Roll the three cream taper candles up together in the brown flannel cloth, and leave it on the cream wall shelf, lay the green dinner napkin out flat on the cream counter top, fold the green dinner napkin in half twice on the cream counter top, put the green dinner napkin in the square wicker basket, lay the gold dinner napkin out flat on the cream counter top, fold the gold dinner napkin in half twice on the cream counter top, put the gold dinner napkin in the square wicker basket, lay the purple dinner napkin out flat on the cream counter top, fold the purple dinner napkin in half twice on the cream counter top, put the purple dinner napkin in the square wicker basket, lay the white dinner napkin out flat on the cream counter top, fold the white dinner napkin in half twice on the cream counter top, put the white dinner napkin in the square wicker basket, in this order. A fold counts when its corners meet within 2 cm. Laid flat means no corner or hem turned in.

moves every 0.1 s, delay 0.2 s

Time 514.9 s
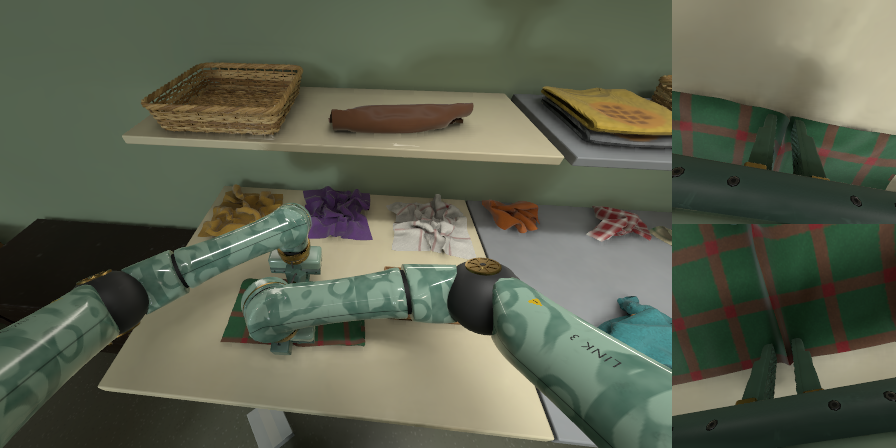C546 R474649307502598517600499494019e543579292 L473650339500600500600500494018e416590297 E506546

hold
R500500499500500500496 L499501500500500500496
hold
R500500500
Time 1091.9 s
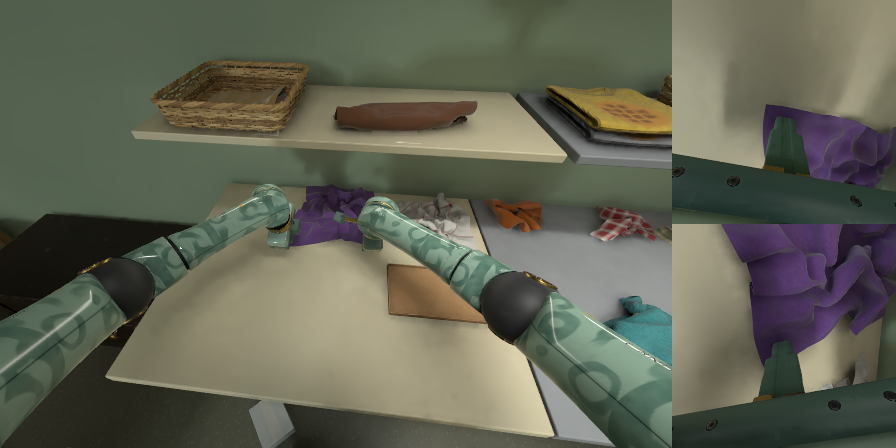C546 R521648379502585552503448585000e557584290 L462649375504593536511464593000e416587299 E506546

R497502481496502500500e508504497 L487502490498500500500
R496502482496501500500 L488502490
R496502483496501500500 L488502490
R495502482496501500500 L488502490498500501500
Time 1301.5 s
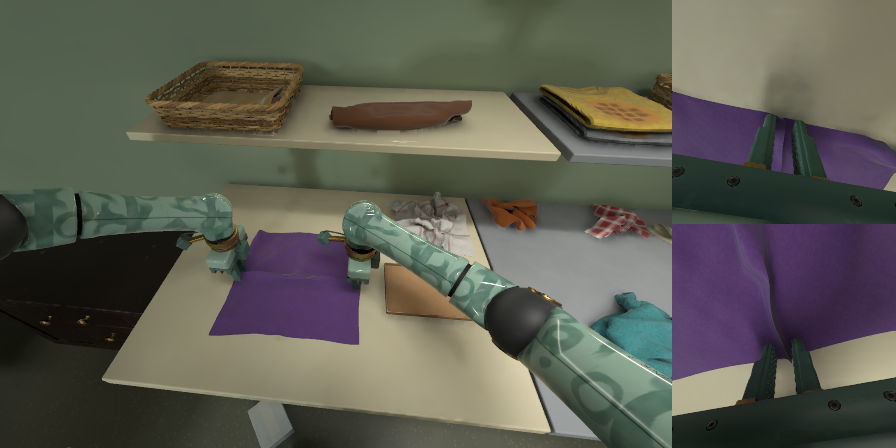C546 R511649341500600500511500599018e558589287 L433650347500600500511500599019e393556302 E506546

R501503499500500500494 L500502500500500500494
hold
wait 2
R500503500499500499496 L500502500500500500496
hold
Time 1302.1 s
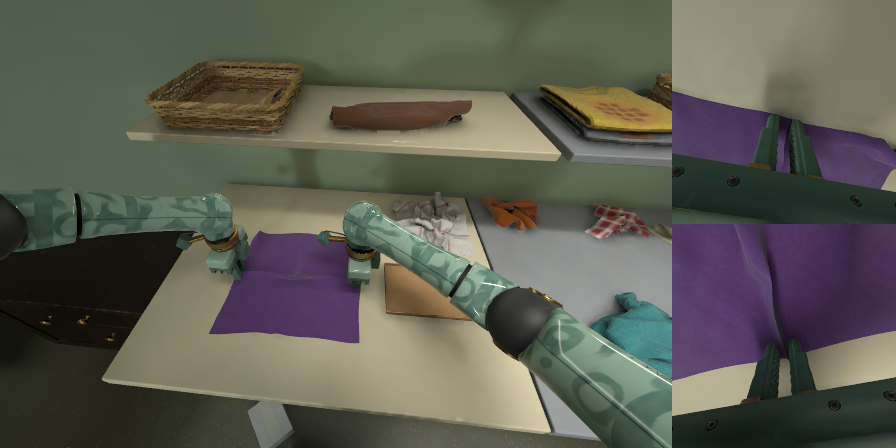C546 R511649341500600501511499599012e559589287 L433650347500600500511500599013e393556302 E506546

R500503500500500500500
hold
R501503499500500500495 L500502499500500500495
L500502499500500500495
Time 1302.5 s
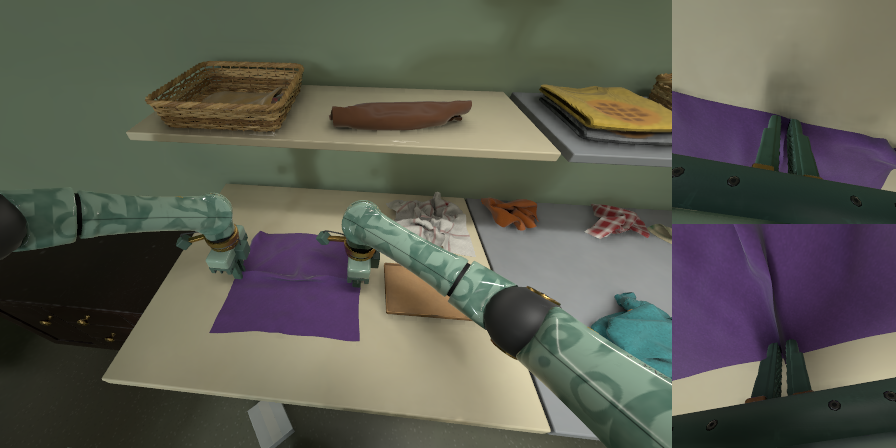C546 R511649341500600500511500599007e558588287 L433650347500600500511500599009e393556302 E506546

hold
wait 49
R501498499500500500500 L500498500501500500500
R501493499501500500500 L499493499
R501485500502500500500 L499484499502499499500
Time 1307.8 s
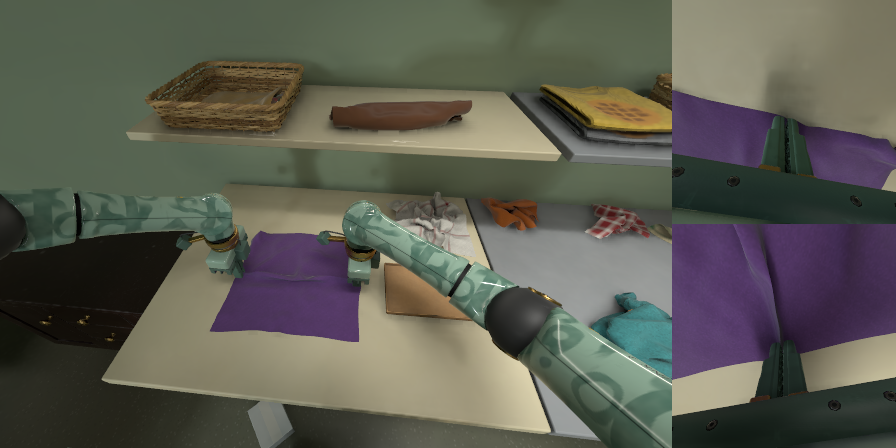C546 R511649341500600500511500599002e559589287 L433650347499600500511500599002e393556302 E506546

R501479499503499500500 L500479499503499499500
R500476498503499500500 L500477499503499500500
R501477499502499499500 L500477498502499500500
R501479499502500499500 L500478498503500500500
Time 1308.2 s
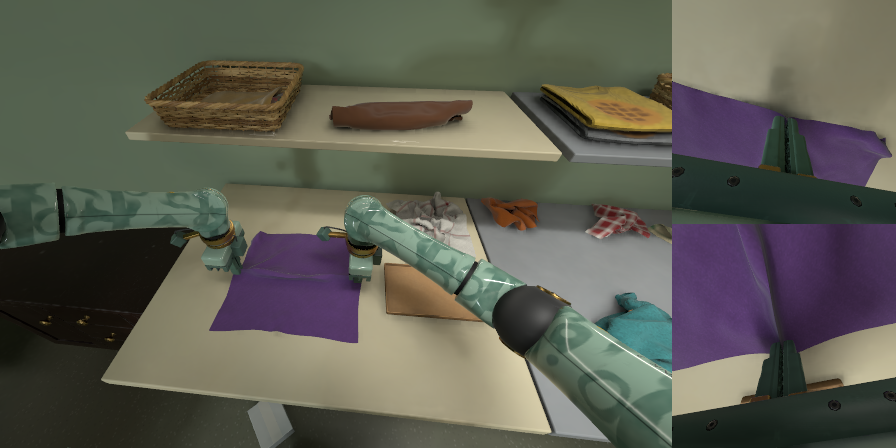C546 R511643341500600503510497599002e562588287 L433644347500600503510497599002e389553300 E506546

R500480498503500500500 L500481498503500500500
R501481497504500500500 L501481498503500500500
R502481497504500499500 L502481498503500499500
R502481496503500499500 L501481497504501499500
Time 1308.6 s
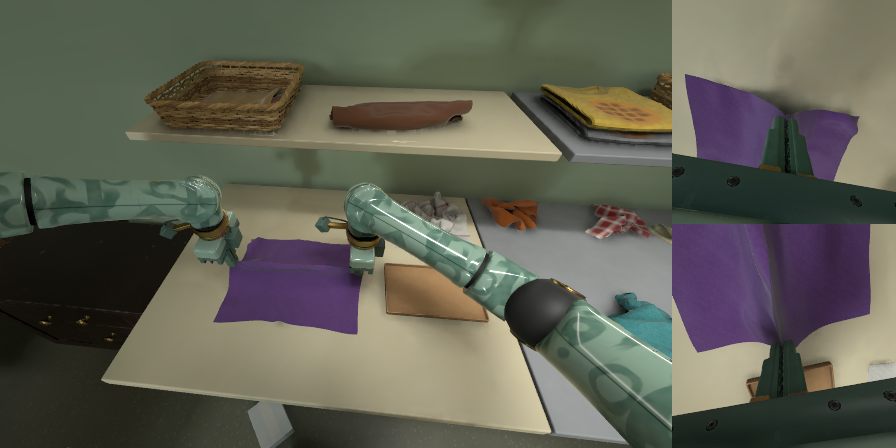C546 R511634340501600508510492599002e565585288 L433635346500600508510492599002e386548298 E506546

R502482497503501500500 L501481497504501500500e494488495
R502482497503501500500 L502482497503500500500
R502481498504500500500 L503481498503500500500
R502482498504500499500 L502482499504500500500
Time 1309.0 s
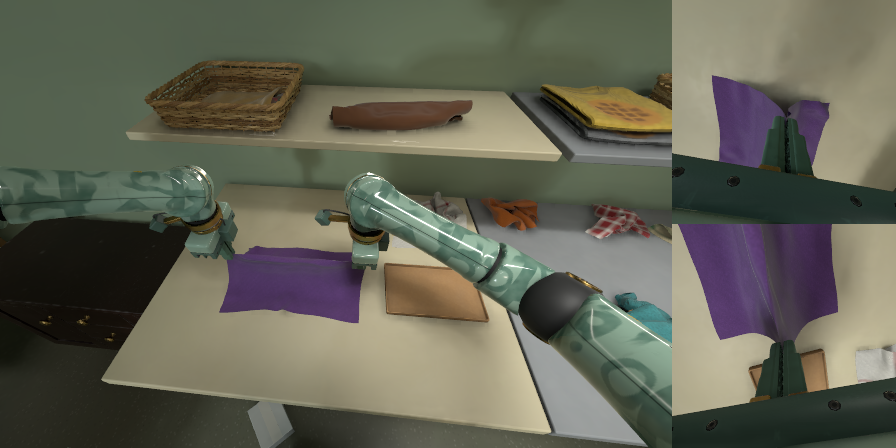C546 R512626339501599513510487599002e569583289 L434627345501599513510487599002e382544295 E506546

R502483499503500499500 L502483500504500500500
R503483500503500500500e504495502 L503483500503500499500
R504483502503500500500 L504482502503501499500
R504482504503501499500 L504481504503501500500
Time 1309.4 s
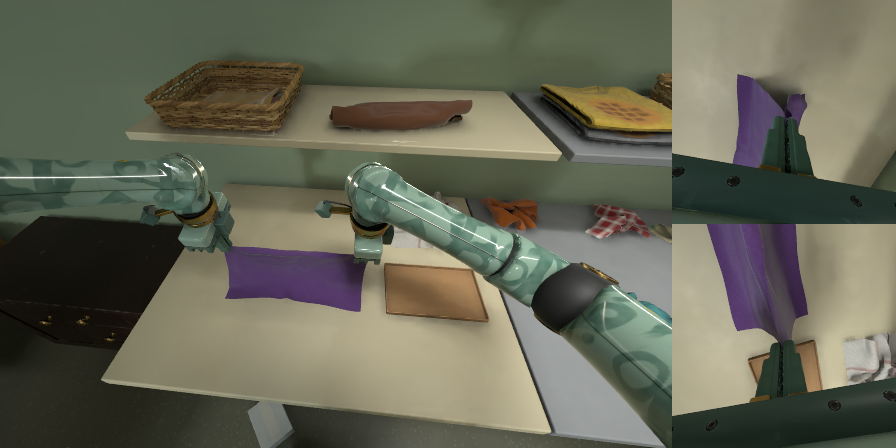C546 R513618338502598519510481598002e572579291 L435619345501598519510481598002e380540293 E506546

R504481505503501499500 L504481506503500500500
R504483505503500500500 L504483506503500500500
R504485505503500500500 L504485506503500500500
R503488504503500500500 L504488505503500500500
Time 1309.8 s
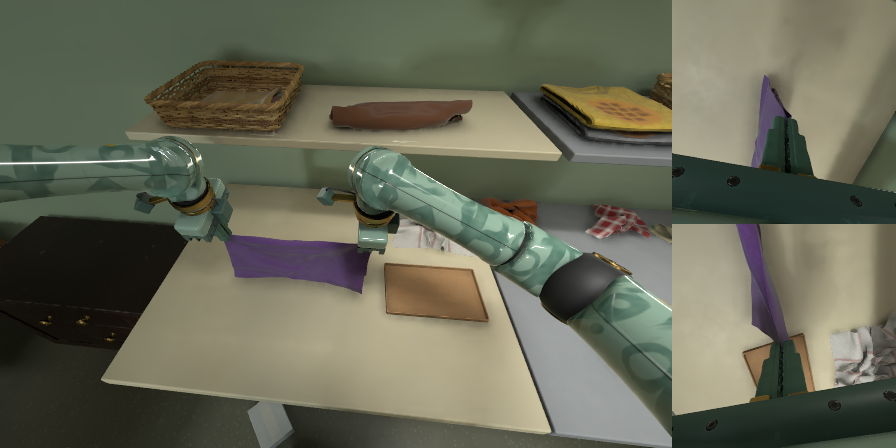C546 R515610340503597523511477597002e573575292 L436611347503597523511477597002e379537292 E506546

R502492503503500500500 L502493503
L501496501501500500500
hold
L500500500
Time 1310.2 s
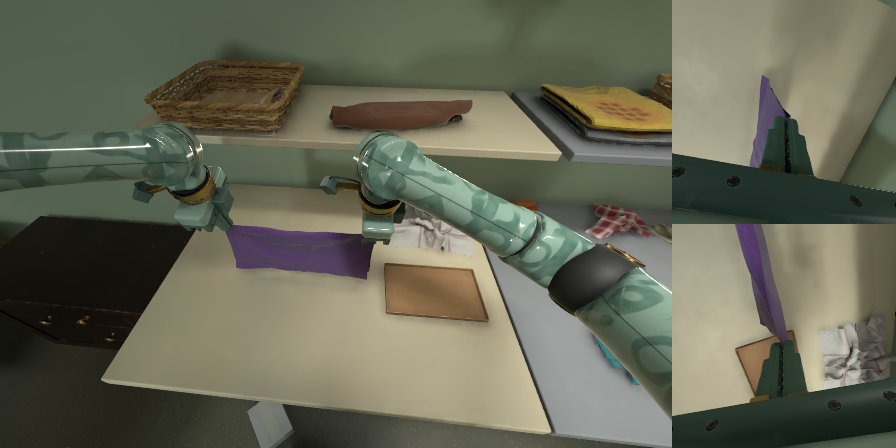C546 R516605341503596527511473596002e575573293 L438606349503596527511473596002e380535293 E506546

hold
hold
hold
hold
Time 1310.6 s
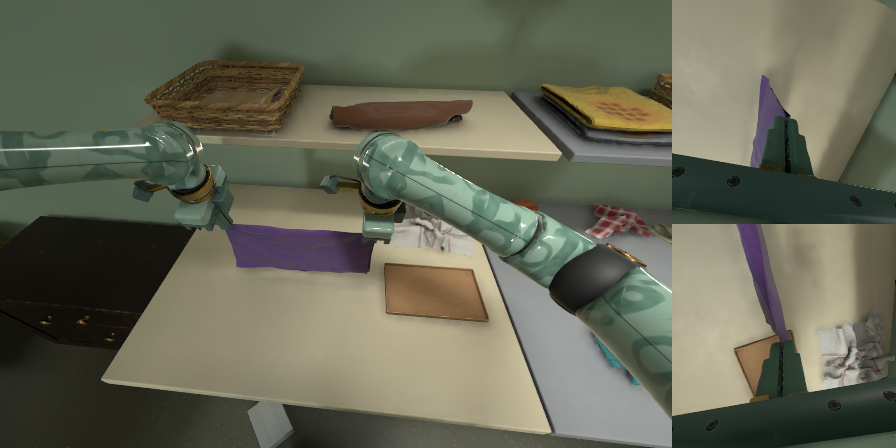C546 R516605342503596528511472595002e575573293 L438606349503596527511473596002e380535293 E506546

hold
hold
hold
hold
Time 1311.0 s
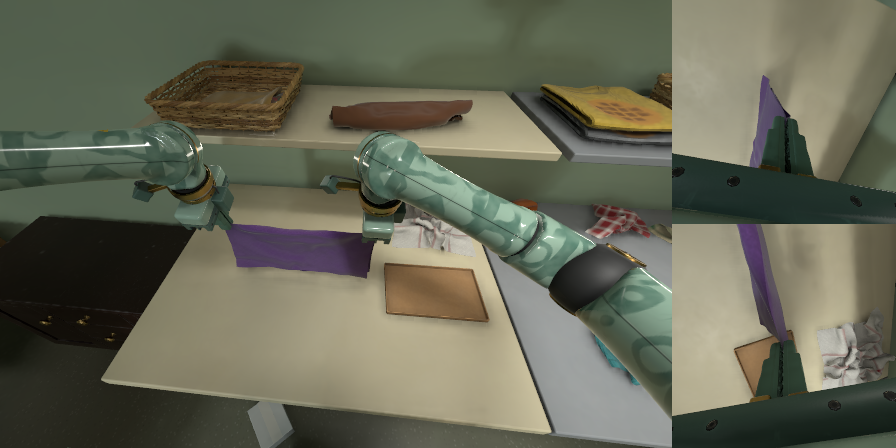C546 R516605342503596528511472596002e575573293 L438606349503596527511473596002e380535293 E506546

hold
hold
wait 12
R501500503501500500500 L500500502502501500500
R501502506503500499500 L501502506503501499500
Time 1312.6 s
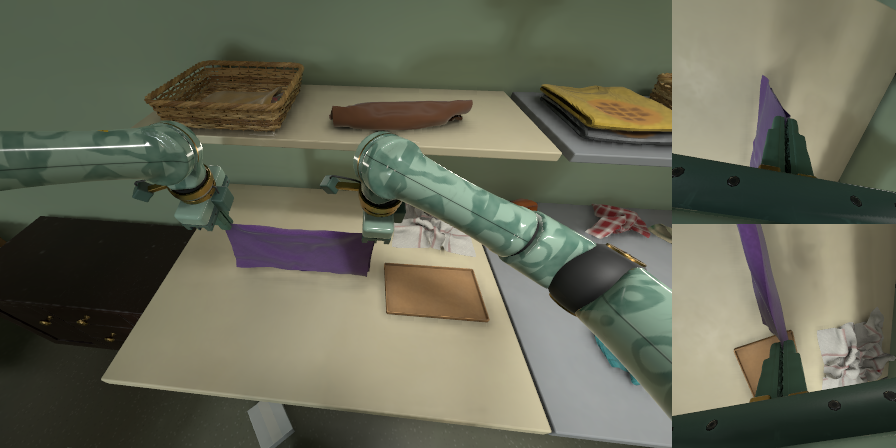C546 R516605342503596528511472596002e575573293 L438606349503596527511473596002e380535293 E506546

R500504508504500499500 L501504509504500499500
R501506510505500500500 L501506510504500500500
R501506510505500500500 L502506509504500500500
R501507507504500500500e497510496 L501506507504500500500
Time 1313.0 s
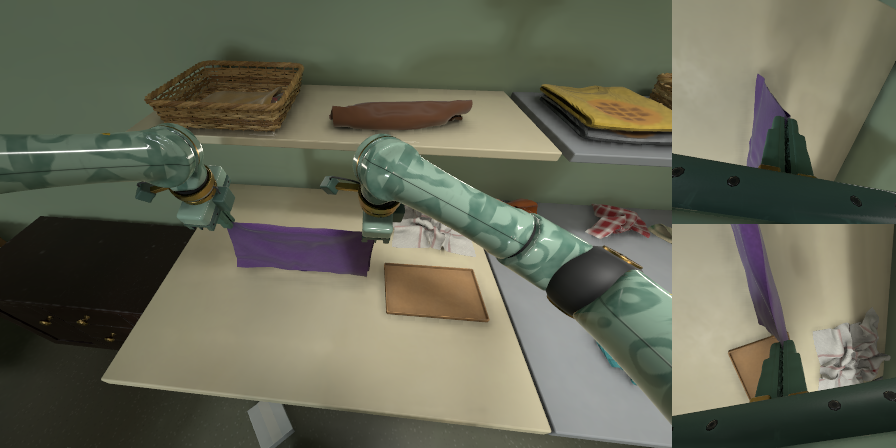C546 R516606344504595530510469595002e574574293 L438607351503595531511469594002e380537293 E506546

R500507503503500500500 L500507504503500499500
R500507500 L500507501502500499500
R500507499 L500507499
R500508499501500500500 L500508498501500500500
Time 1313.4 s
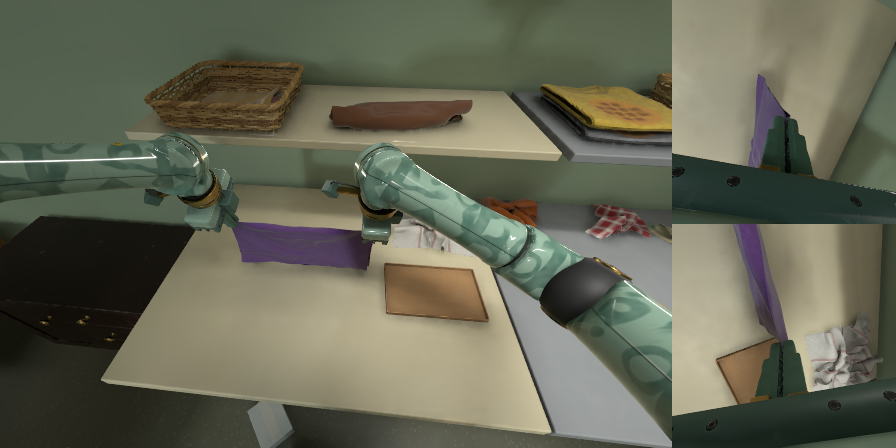C546 R516609347504593536510464593002e573578291 L438610355504593535511464593002e381539294 E506546

R500508498 L500508498
R500508496501500500500 L500508496501500500500
R499508489 L499508489
R498508481 L498508481
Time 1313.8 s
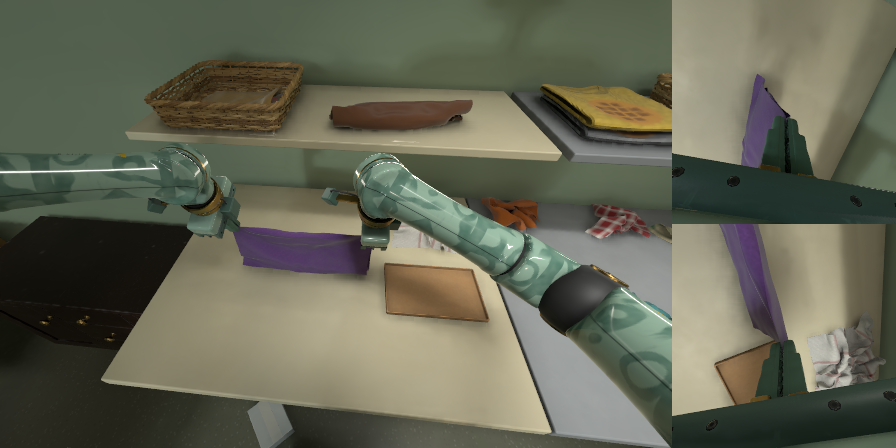C546 R517613347504593537510463592002e573580290 L438614354504593537511463592002e381540294 E506546

R498508475 L497508475
R498509471 L497509471e490501489
R497511473 L497511474
R498514478 L498514478
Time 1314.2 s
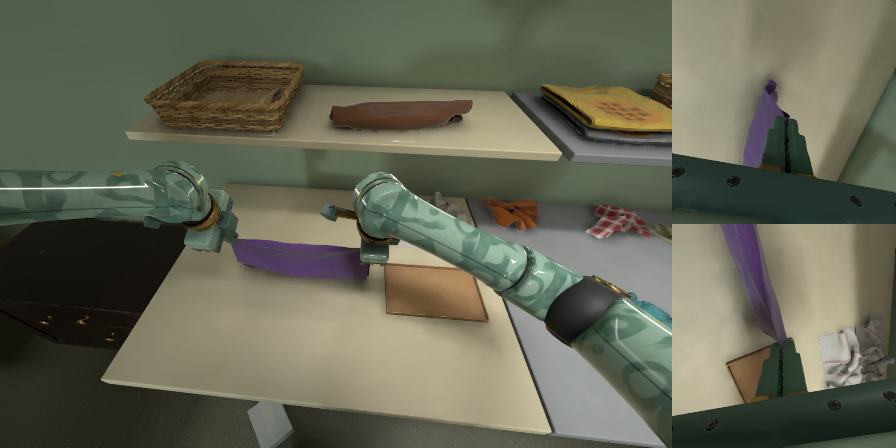C546 R516617340504593538510462592002e576583287 L438617347504593537511462592002e378542291 E506546

R498516481500500500500 L498517480500500500500
R498518482501500500500 L498519482501500500500
R498519482 L498519482
R499519482501500500500 L498519482501500500500
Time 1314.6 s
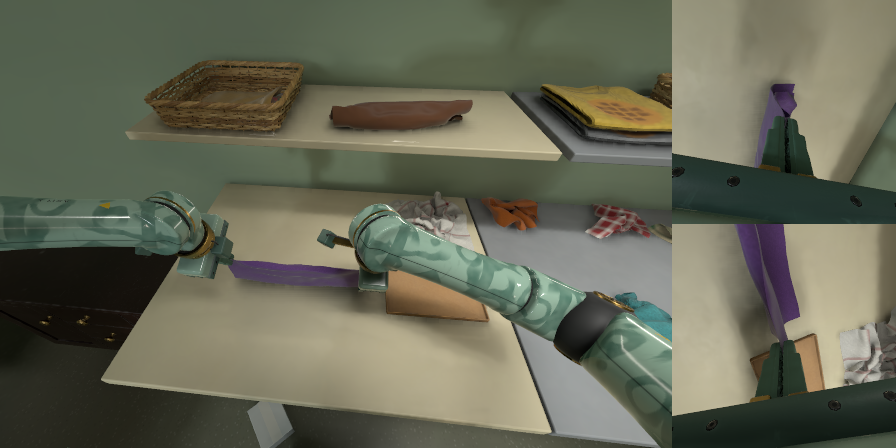C546 R515623330504593538510462592002e578587284 L436623337504593538511462592002e374545287 E506546

R499520482501500500500 L499520482
R498520482501500500500 L499520482501500500500
R498520482502500500500 L499520482502500499500
R498520482 L498520482
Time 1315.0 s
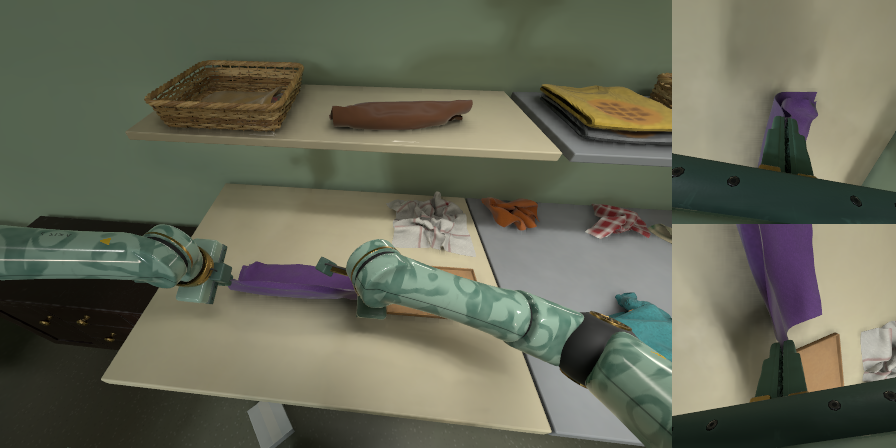C546 R514631322504592539510461591002e579593279 L436632330504592539511461591002e373549285 E506546

R498518483502500500500 L498519483502500500500
R499515483 L498516483502500500500
R499513482501500500500 L498513482502500500500
R498511481502500500500 L498511482
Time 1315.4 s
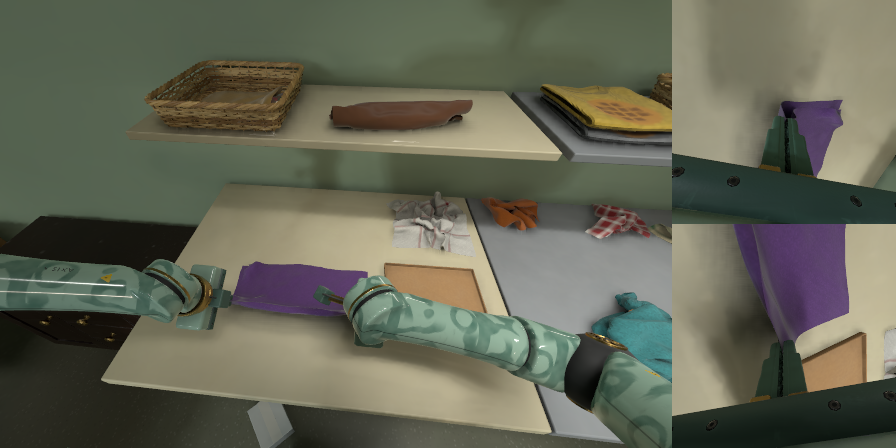C546 R513640315505591541510458590002e579598274 L435641322505591541510459590002e372554283 E506546

R498510481502500499500 L499510482502500500500
R498509483502500499500 L499509482
R499506486 L498506486502500500500e498503496
R499504490501500500500 L499504490
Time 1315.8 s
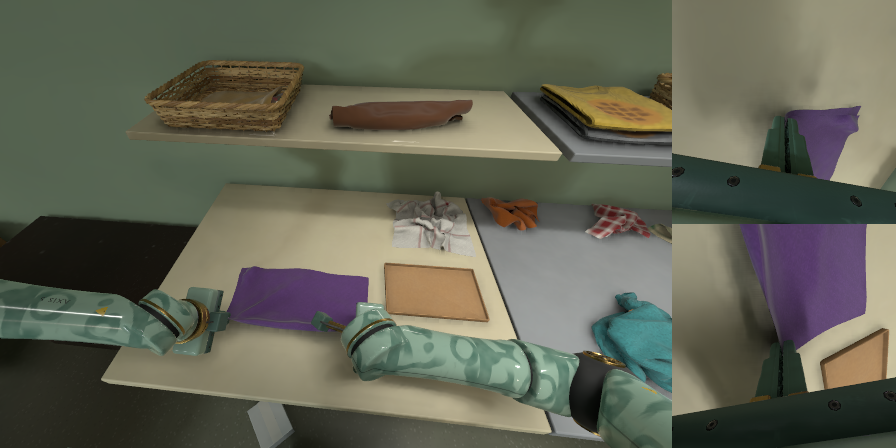C546 R512645307505590544510456589002e579602269 L434646314505590544510456589002e371558280 E506546

R500502495
L500501498
hold
hold
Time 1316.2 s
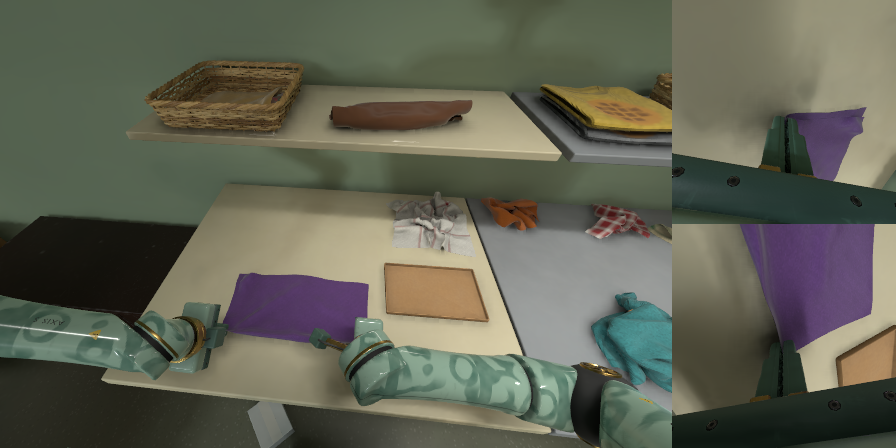C546 R511647303505589545510455589002e579604267 L433648310505589545510455588002e371560279 E506546

R500499500500500500511 L500499500500500500511
R500498500500500500524 L500498500500500500524
R500496500 L500496500
R500497498500500500506 L499499496499500500506
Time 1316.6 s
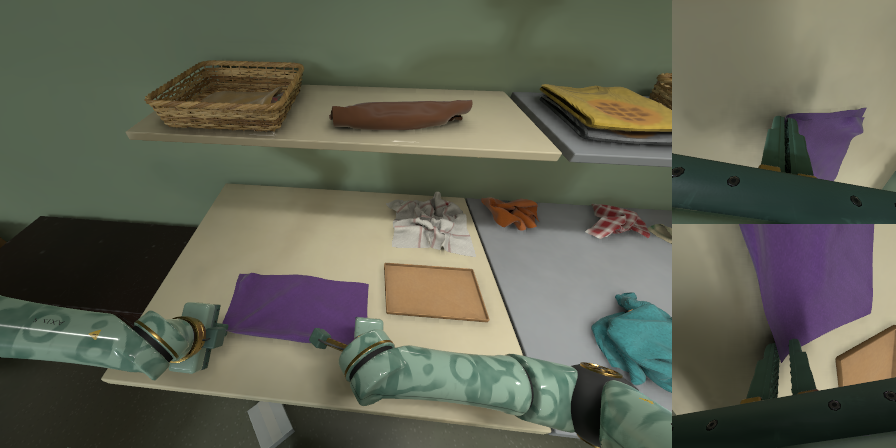C546 R512647303505589545510454588024e579603267 L433648310505589546511454588016e371560279 E506546

R499496499 L499498498
R500497500499500500500 L500497498499500500500
R500495500497500500500 L500495500497500500500
R501493500496500501500 L500493500495500500503
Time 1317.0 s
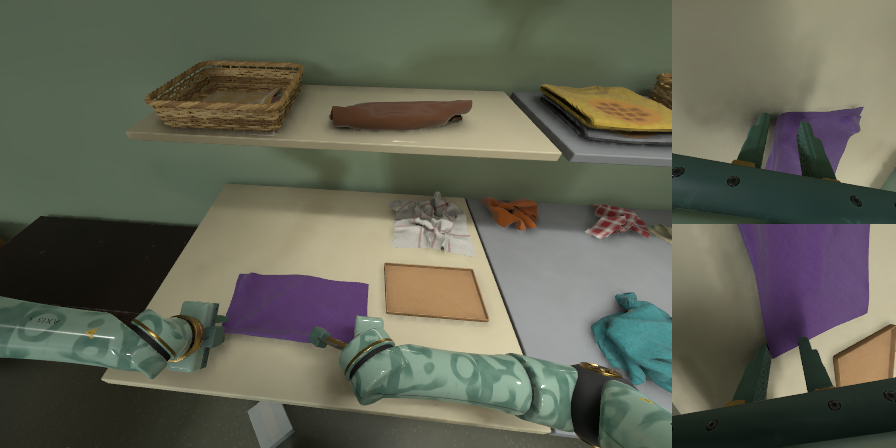C546 R511646303505589545510455589032e579603267 L433647310505589545510455589031e370559278 E506546

R500487500494500501500 L500487500494500501500
R500481500492500500503 L500481500492500501500
R500478501491500501500 L500479500491500501500
R500479501490500501500 L500479500490500501500
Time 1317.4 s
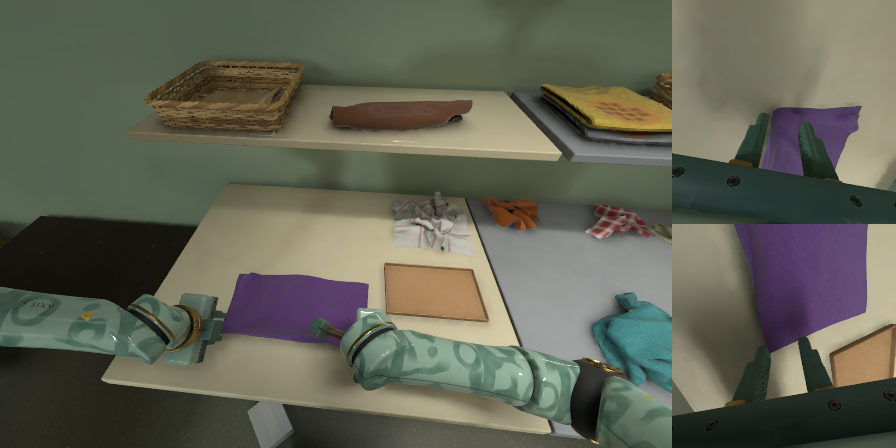C546 R511641303504593538510462592032e579603268 L433642310504592538511462592034e369556278 E506546

R500483500490500501500 L501482500490500502500
R500489499491502501504 L501487501490502502503
R499494499494507501500 L501493503493508502500
R497498499497511502503 L501496506496513502500
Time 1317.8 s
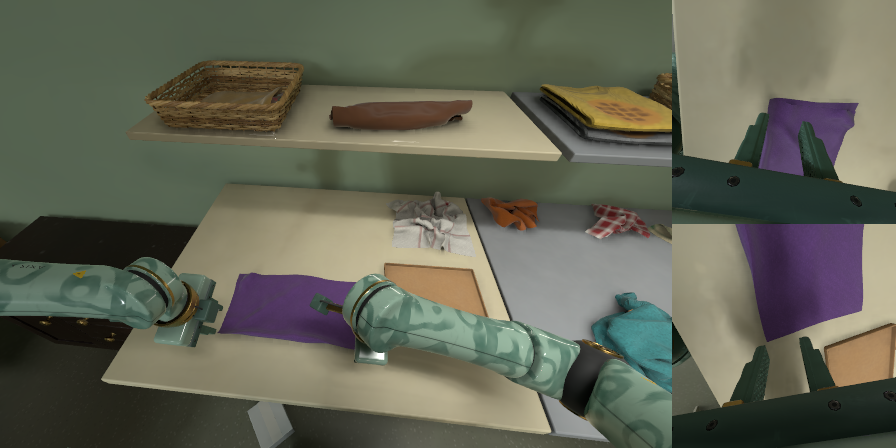C546 R511633303502597524511476596039e578599273 L433634310502597524512476596034e369551279 E506546

R495500499499513503500 L501498509497516503500
R493500499500514503503 L502498512497517503500
R492500499500515503500e490502501 L503498514497518503500e507494512
R490500499500515503500 L503498515498519503500e508493512
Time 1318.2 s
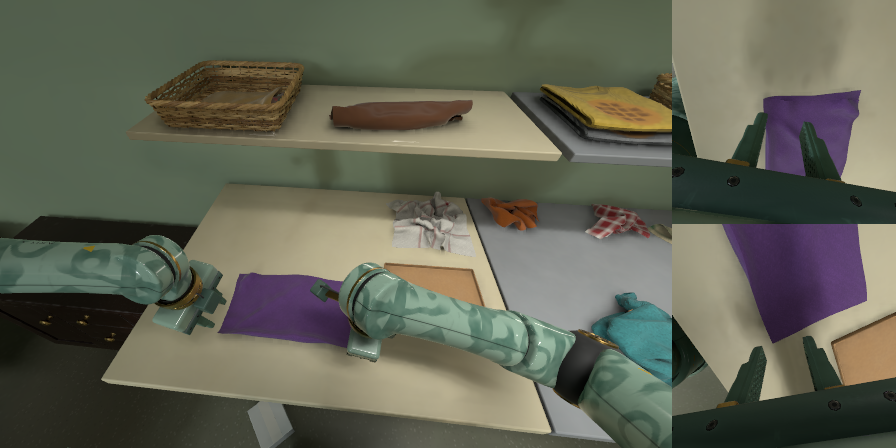C546 R510633303502598520528480594045e576597275 L434633313503599517532483593037e370548282 E506546

R488500499500515503500 L503498516498519503500
R487500499500515503505 L503499516497518503500
R487500499499515503500 L503499516497518503500
R486500499499515503503 L503499516498519503500
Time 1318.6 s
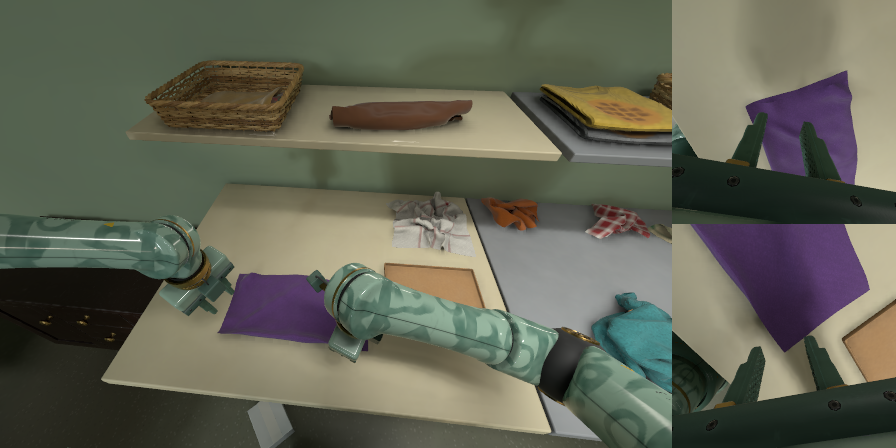C546 R505633302503598519549482585050e572598277 L435632320503599512557489582037e374546287 E506546

R486500500500515503500 L502499514498518503500
R486499500500515503503 L502499513498517502500
R487499500500515503500e488502500 L503500513498517501500
R488500500500514503500 L503502513499517501500
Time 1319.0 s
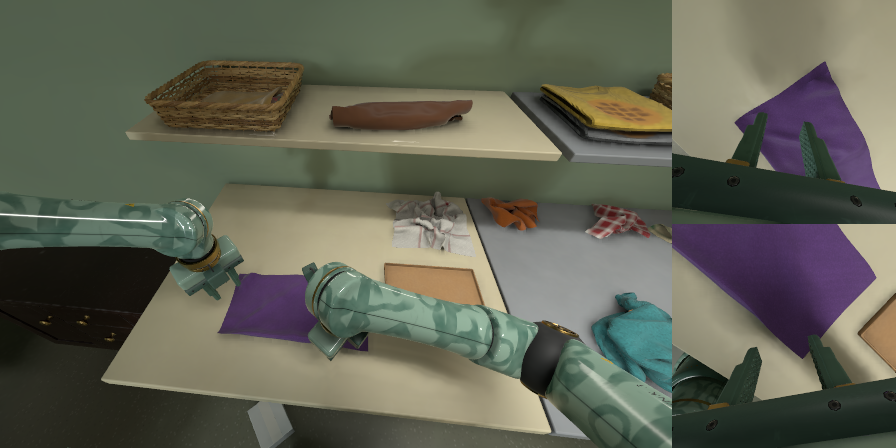C546 R499633302503598518568485572056e566597279 L436632326501600507577495563037e378545292 E506546

R487501500500514503500 L504503513499517501500
R487501501500514503504 L504504513499517501500
R486501502500514503500 L504505514499517501500
R485501502500514503503 L503505514499517501500
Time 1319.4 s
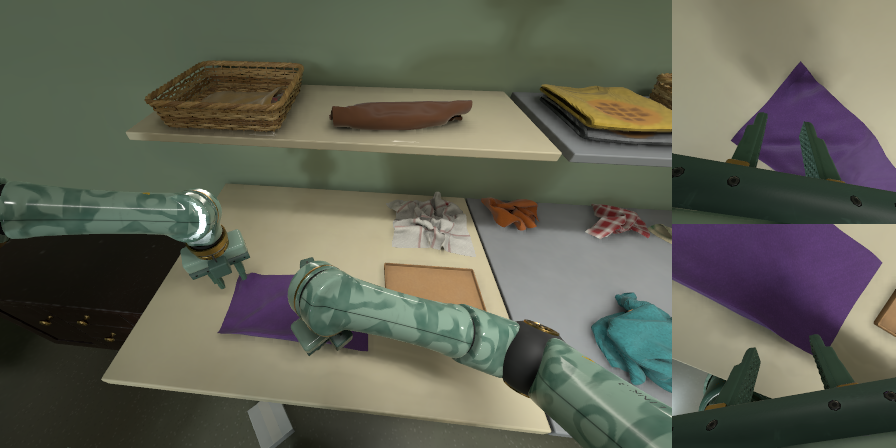C546 R493633303503598517583488555060e561598279 L438633332501600504591497542037e382546295 E506546

R483502502501514503500 L503505512499517501500
R483502503501515503500 L503505511499516500500
R484503503500515503500 L503505511500515500500
R484503503500514503504 L503505509500514501500
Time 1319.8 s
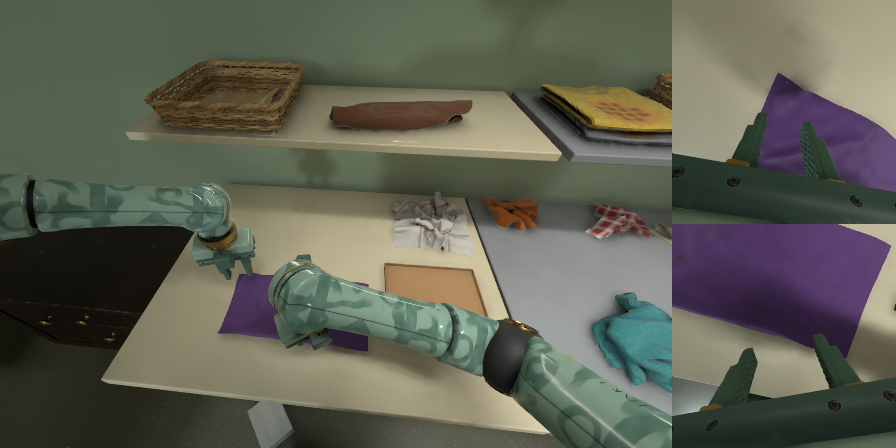C546 R487635304502598517593492536063e554597280 L439636338501600502599499517037e386548299 E506546

R484502503501513503500 L502504507499513501500
R485502502501513503503e484503495 L502502506499512500500
R486502502500513502500 L501501503500509500500
R488502502500512502500 L500501501500506501500e504498503
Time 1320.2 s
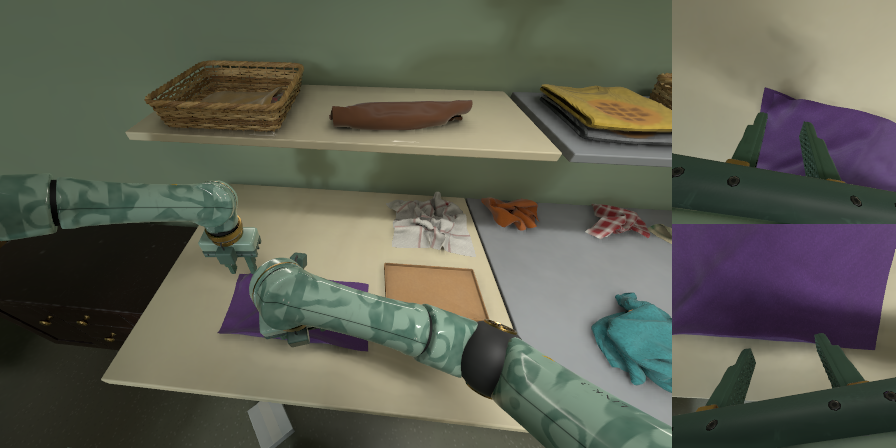C546 R480636306502598517599495515070e547597279 L440638342500600500600500496037e390550301 E506546

R490502502501511502500
R492502502501510502504
R494500501500508502500
R497500500500507502500
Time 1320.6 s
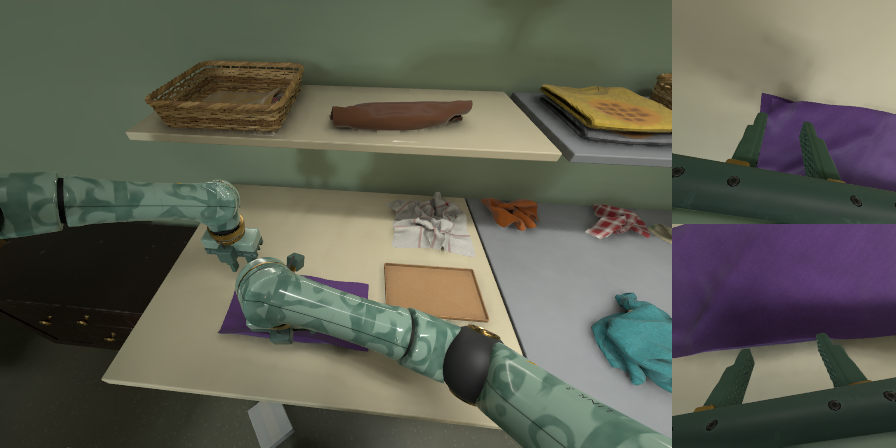C546 R475637307503598517600498497074e541598278 L440638343500600500599500488037e391550302 E506546

hold
hold
hold
L501504500
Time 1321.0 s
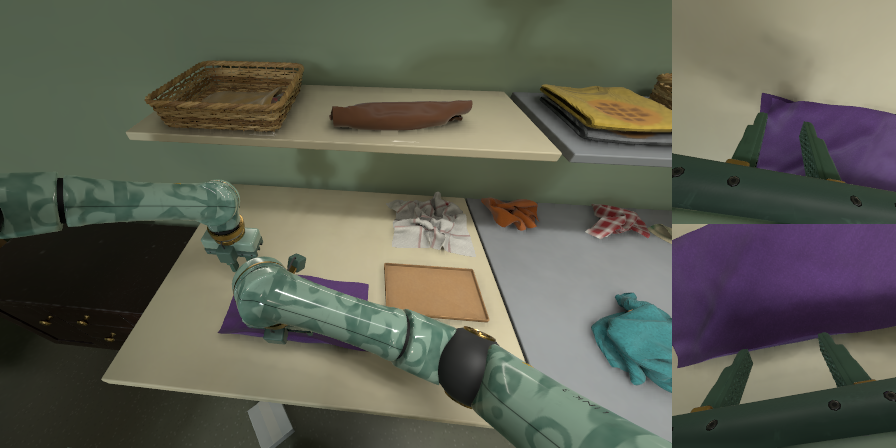C546 R474637307502599517599500489074e540598277 L440638343500600500599500489037e391550302 E506546

L501509501
L501514502
L501517502
L501516502
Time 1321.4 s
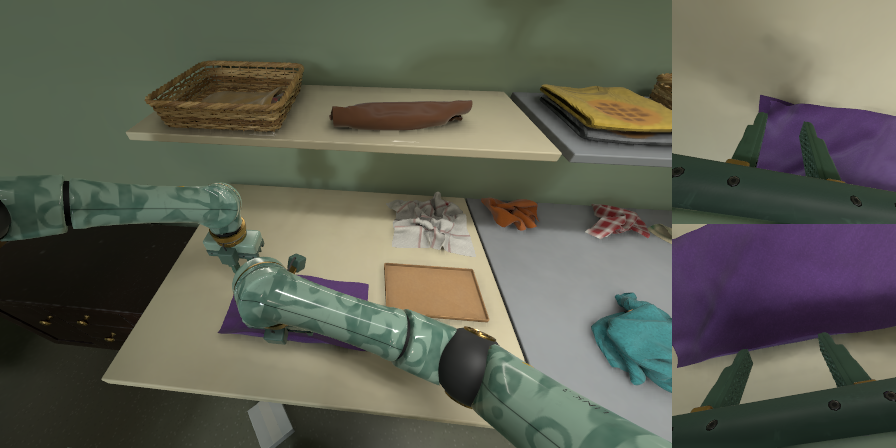C546 R474637307502599517599500489074e540598277 L441641343500600500599500489037e392551302 E506546

L501513501
L501509500
L500505500
L500502500
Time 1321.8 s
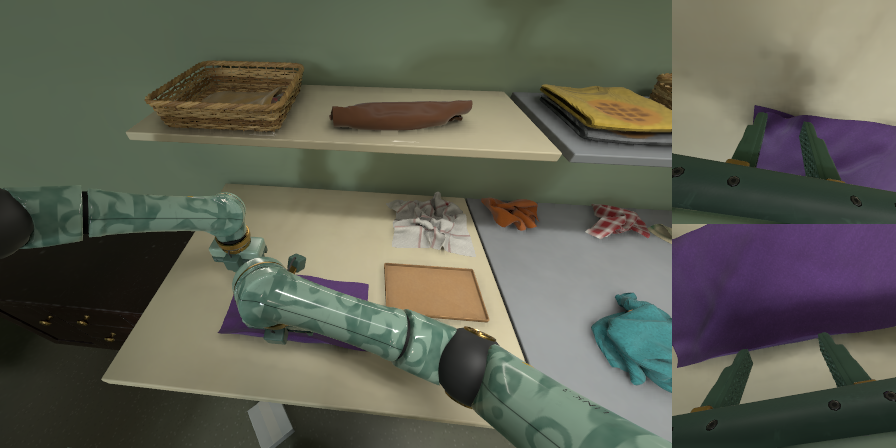C546 R474637307502599517599500489074e540598277 L441648344500600500599500489037e394556303 E506546

hold
hold
L500500500500500499497
hold
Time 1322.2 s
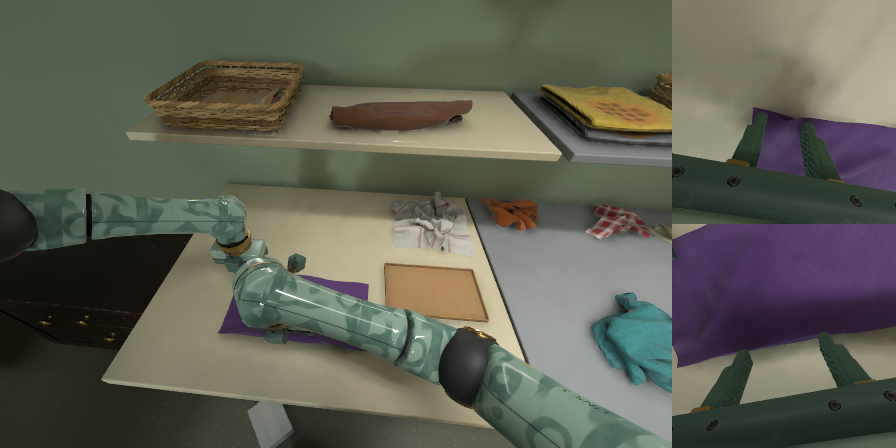C546 R474637307502599517599500489074e540598277 L441649344500600500599500489037e395557303 E506546

L500499499500500500500
L500499499
hold
hold
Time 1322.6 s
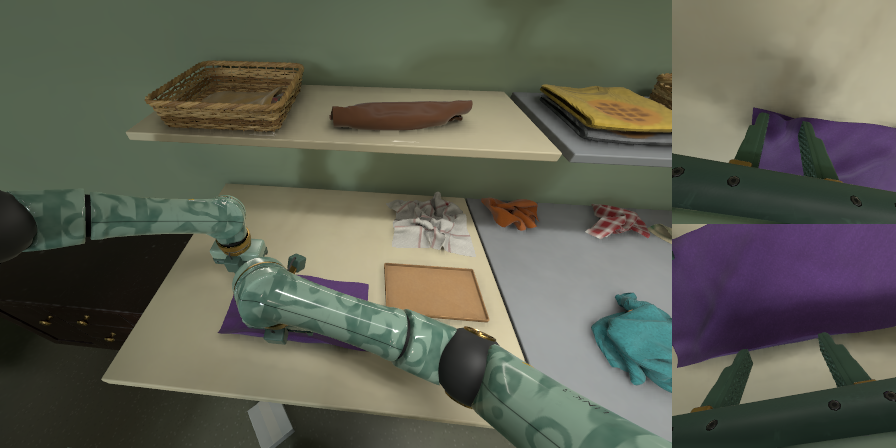C546 R474637307502599517599500489074e540598277 L441649344500600500599500488034e395557303 E506546

L500500500500500500490
L500500500500500500490
L500499500500500500503
hold
L500499499500500500490
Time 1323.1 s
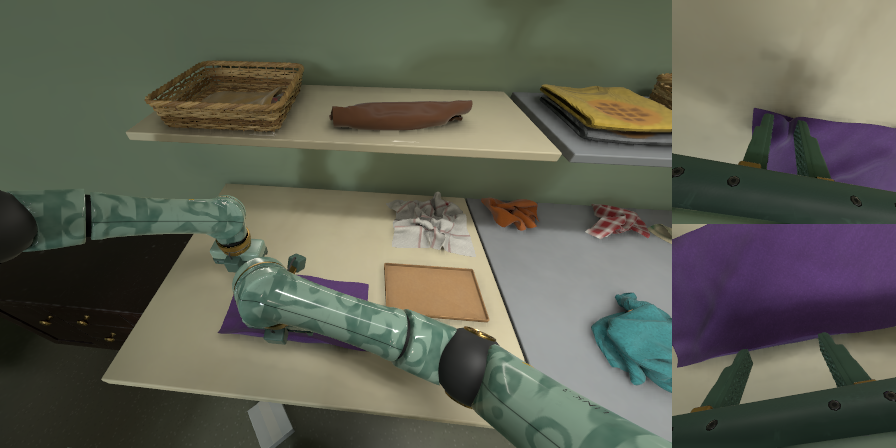C546 R474637307502599517599500489074e540598277 L441649344500600500599500488024e395557303 E506546

hold
hold
hold
L500500500500500500491
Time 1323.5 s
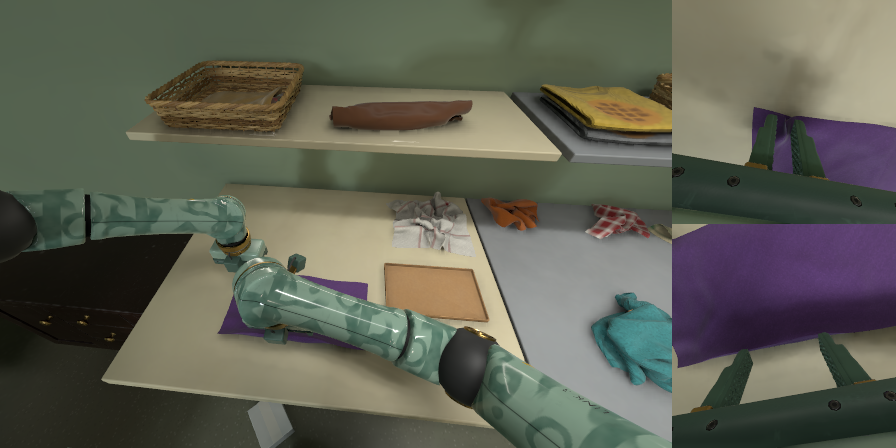C546 R474637307502599517599500489074e540598277 L441649344500600500599500488017e395557303 E506546

hold
L501500500500500500503
hold
L500499499500500500495
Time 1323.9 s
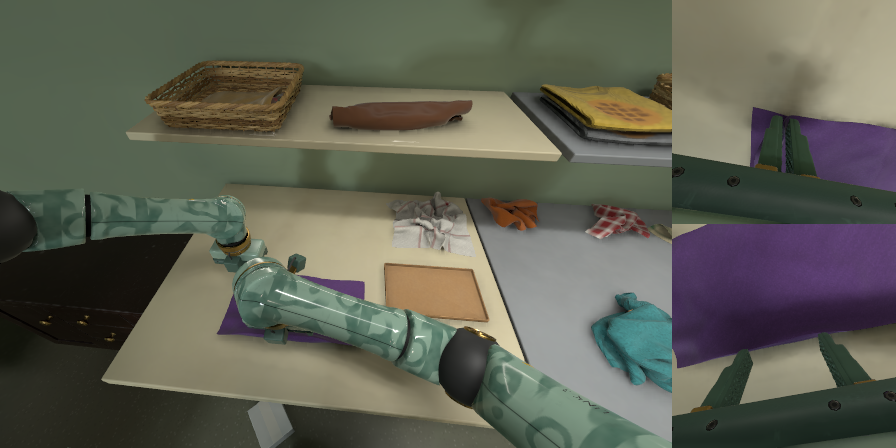C546 R474637307502599517599500489074e540598277 L441649344500600500599500488006e395557303 E506546

hold
hold
hold
hold
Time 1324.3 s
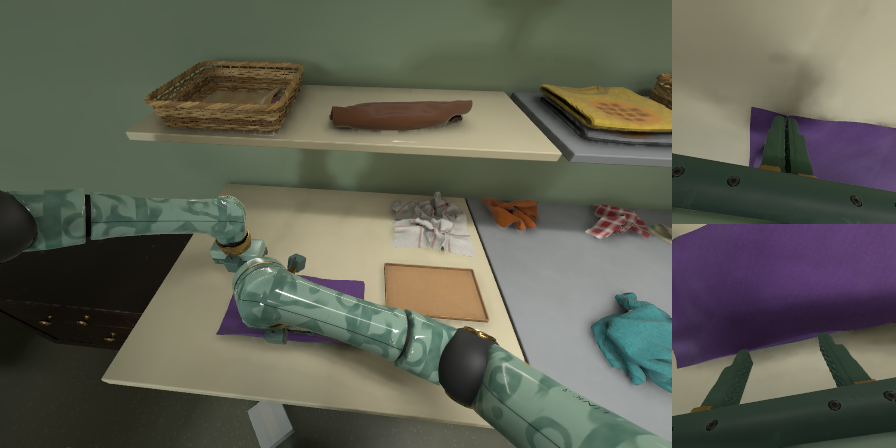C546 R474637307502599517599500489074e540598277 L441649344500600500599500488002e395557303 E506546

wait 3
L500499500
L500498500500500500508
L499497500
L499497500500500500510
L498498500
L498498500500500500510
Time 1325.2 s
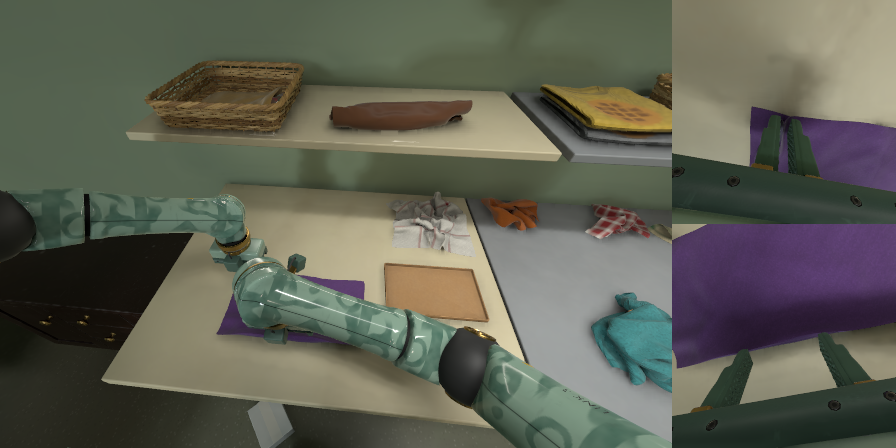C546 R474637307502599517599500489074e540598277 L441648344500600500599500489010e394556303 E506546

hold
L500497499500500500505
L502493499
L504489498501500500505
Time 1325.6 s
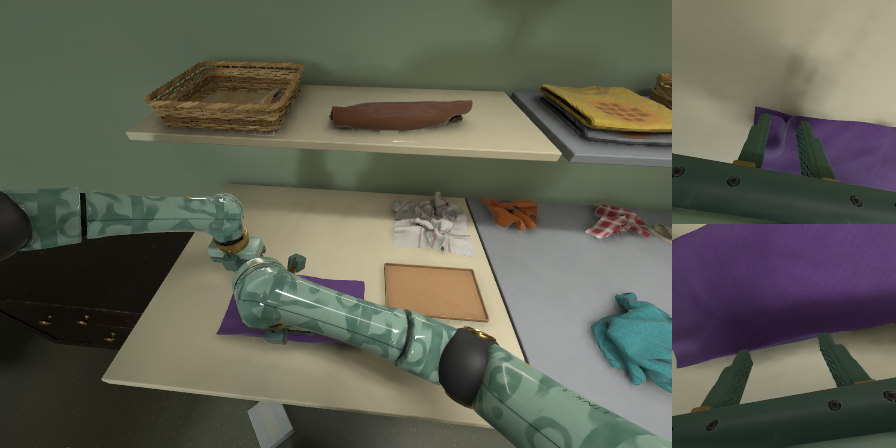C546 R474637307502599517599500489074e540598277 L440648344500600500599500489030e394556303 E506546

L506485497
L508482496500500500505
L507484497
L506489498
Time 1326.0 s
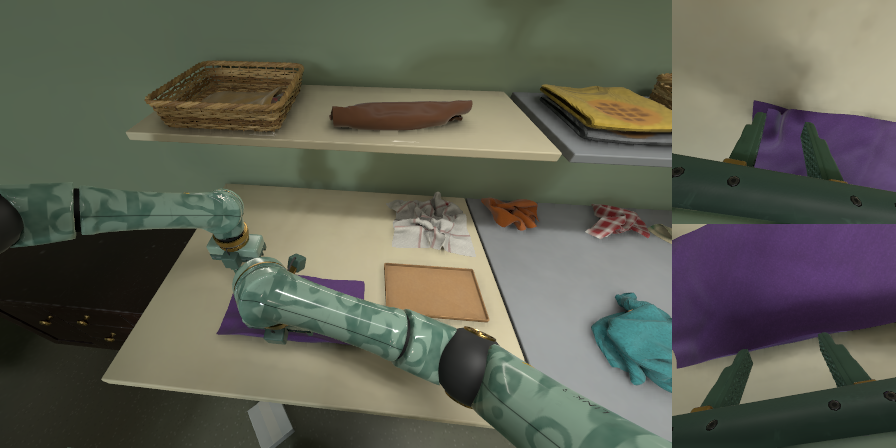C546 R474637307502599517599500489074e540598277 L442643343500600501599500489040e393554303 E506546

L503494499
hold
hold
hold
